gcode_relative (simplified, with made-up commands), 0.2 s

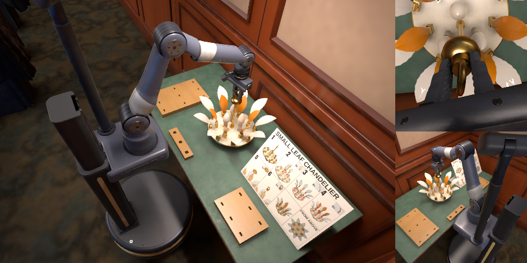R 549 -59 261, 1 0 -100, -17 99 0, 25. Base. Camera -55 -752 1096, 31 55 -78, 88 -48 1

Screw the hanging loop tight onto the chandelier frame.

G91 G1 X0.1 Y0.0 Z0.0 A0.0 B0.3 C-5.0 S9.7
